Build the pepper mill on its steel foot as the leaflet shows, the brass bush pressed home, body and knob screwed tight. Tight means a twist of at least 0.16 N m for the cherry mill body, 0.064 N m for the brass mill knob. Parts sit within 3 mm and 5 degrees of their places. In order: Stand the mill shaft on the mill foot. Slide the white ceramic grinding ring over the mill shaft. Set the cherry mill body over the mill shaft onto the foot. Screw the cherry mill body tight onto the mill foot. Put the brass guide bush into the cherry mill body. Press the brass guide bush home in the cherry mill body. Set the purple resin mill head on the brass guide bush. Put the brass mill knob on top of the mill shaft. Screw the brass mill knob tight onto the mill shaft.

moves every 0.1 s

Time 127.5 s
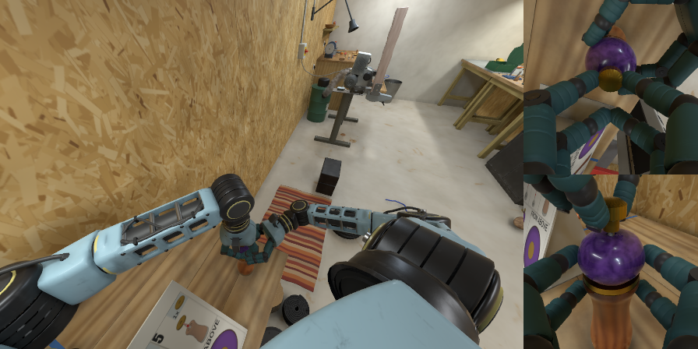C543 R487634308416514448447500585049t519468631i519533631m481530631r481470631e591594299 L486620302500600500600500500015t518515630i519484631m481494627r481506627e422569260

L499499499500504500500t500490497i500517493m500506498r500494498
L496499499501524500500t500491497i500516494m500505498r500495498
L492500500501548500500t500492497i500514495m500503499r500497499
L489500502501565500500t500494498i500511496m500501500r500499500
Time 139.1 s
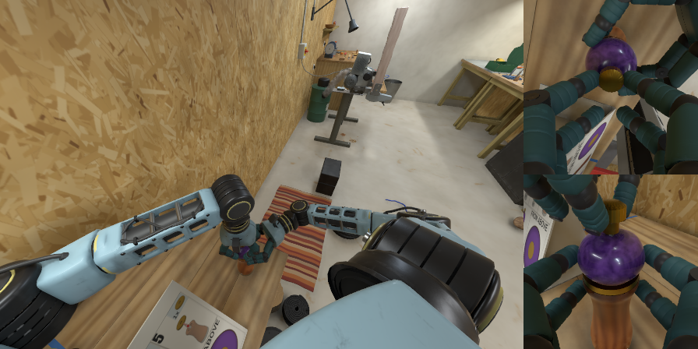C543 R487635307416514448447500585049t519468631i519533631m481529630r481470631e591594299 L486620302500600500600500501016t519517630i519484631m481489629r481510629e422569260

Lt500484493i500526487m500520490r500480489
L499499498500504500500t500486495i500522490m500512495r500488495
L496500499500525500500t500488496i500521492m500510496r500490496
L492500500500549500500t500489496i500520492m500509496r500491496
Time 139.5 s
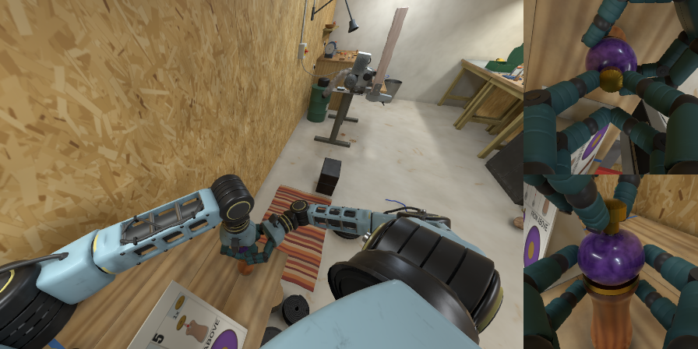C543 R487635307416514448447500585049t519468631i519533631m481529630r481470631e591594299 L485620302500600500600500493015t519516630i519485630m481494627r481506627e422569260

L490500502501566500500t500490497i500518493m500508497r500492497
L490500504501572500500t500492498i500516494m500505498r500495498e494491499
L492500507500574500500t500493498i500513495m500503499r500497499e497491500
L493500508500575500500t500494498i500511496m500501499r500499499e499491501
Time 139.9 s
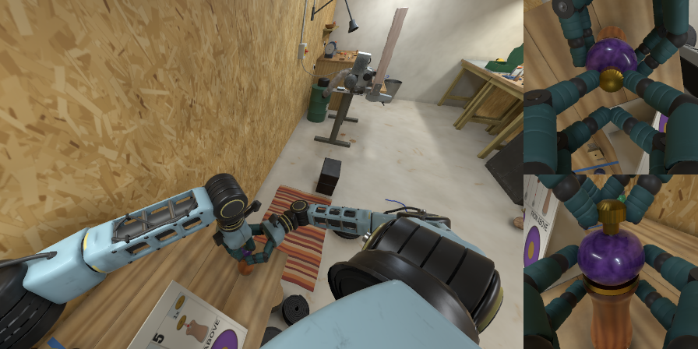C543 R487635308416514448447500585049t519468631i519533631m481529630r481470631e591594299 L482620304500600500564500423016t519516631i519484631m481494628r481506628e420566259

L496500510500576500500t500496499i500509497m500499500r500501500e502492502
L498500510500576500500t500497499i500507498m500498501r500502501e506493504
L501500510500575500500i500506498m500497501r500502501e507493504
L503500510501575500500m500498501
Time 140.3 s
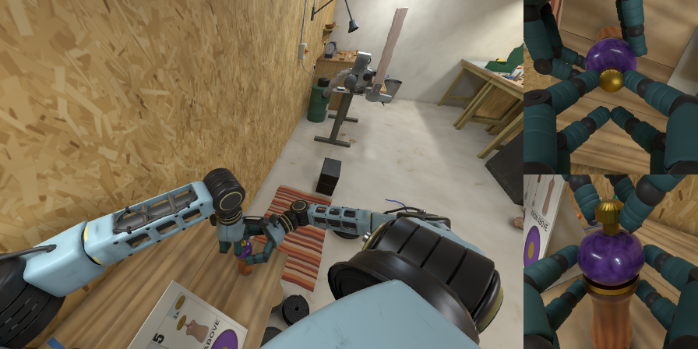C543 R487635307416514448447500585049t519468631i519533631m481530630r481470631e591594299 L482620308501600500469500405017t519517631i519484631m481491629r481508629e422563261

L505500509501575500500i500507498
L507500507501575500500
L510500505501575500500t500495498i500508497m500501499r500499499
L511500503501575500500t500495499e512496505
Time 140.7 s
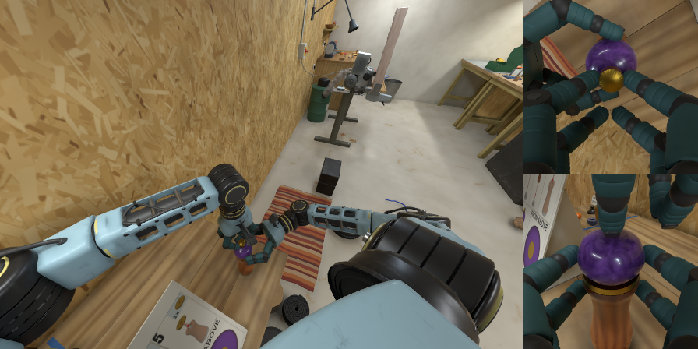C543 R487635307416514448447500585049t519468631i519533631m481530630r481470631e591594299 L484620311501600500411501454017t519517631i519484631m481491629r481508629e424563262

L512500501501575500500i500509497e512495505
L511500498501575500500t500494498i500510496m500503499r500498499e510496504
L511500495501575500500i500511496r500497499e508497503
L510500493501575500500i501510496r500498499e506499502
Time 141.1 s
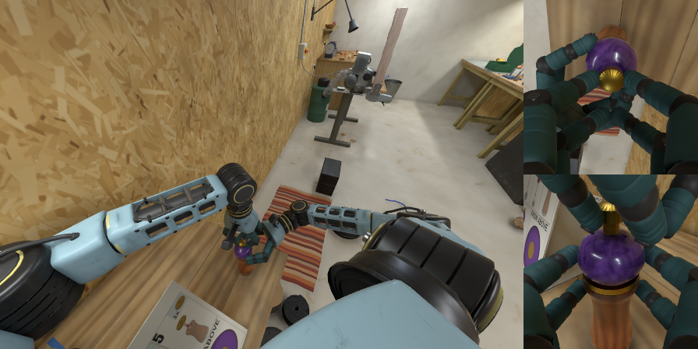C543 R487635308416514448447500585049t519468631i519533631m481529630r481470631e591594299 L488620311501600500408501540016t519517630i519484631m481493628r481507628e427562263

L508500491501575500500m500501500e504497502
L507500489501575500500
L504500488501575500500
L502500487500576500500i501511496m500502499r500498499
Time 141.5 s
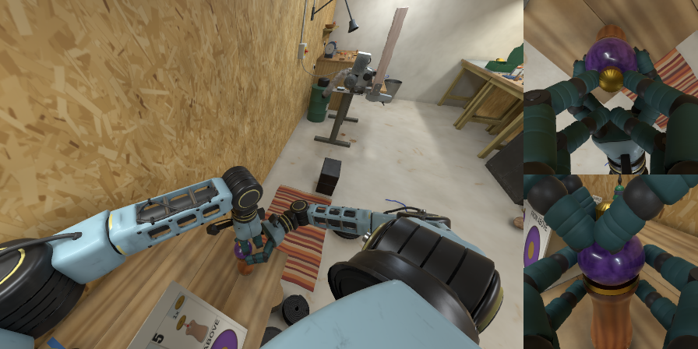C543 R487635308416514448447500585049t519468631i519533631m481530630r481470631e591594299 L490620308501600500473500596016t519516630i519484631m481492628r481507628e428561263

L499500487500576500500t500494498i501512496m500503499
L497500488500572500500t500495499i501509497m500502499e492496497
L497499491501553500500t500498500i500503499m500501500r500499500
L498499495500527500500t500501500i500499500m500498500r500501500
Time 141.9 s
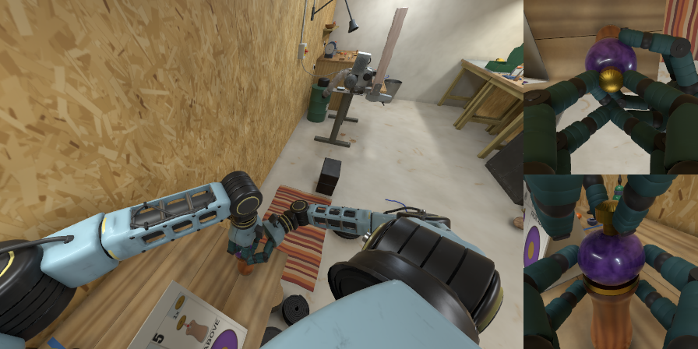C543 R487635308416514448447500585049t519468631i519533631m481530630r481470631e591594299 L490620304500600500552500585017t519517631i519484631m481493628r481507628e426560262

L501499500500488500500t500503500i500497500m500496500r500504500
L503500505500456500500t500505500i500496500m500495500r500505500
L503500508500436500500
L502500510500428500500t500501500e509501503
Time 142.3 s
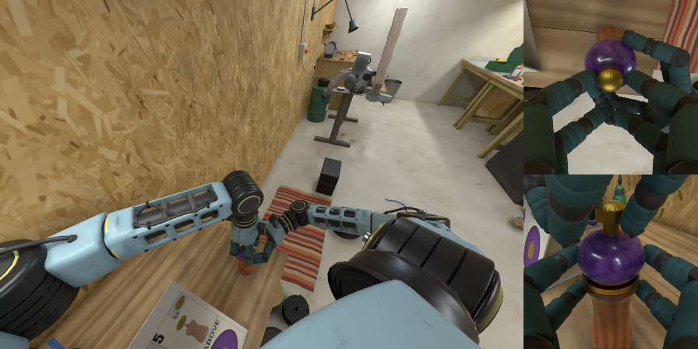C543 R487635307416514448447500585049t519468631i519533631m481529630r481470631e591594299 L490620306500600500522500598025t519521631i519480631m481489628r481511628e427561263

L498499510500425500500m500493502r500507502
L496499510500425500500t500499500m500492502r500508502
L494499508500425500500t500501500m500492502r500508502
L492499507500425500500r500506502e499503499
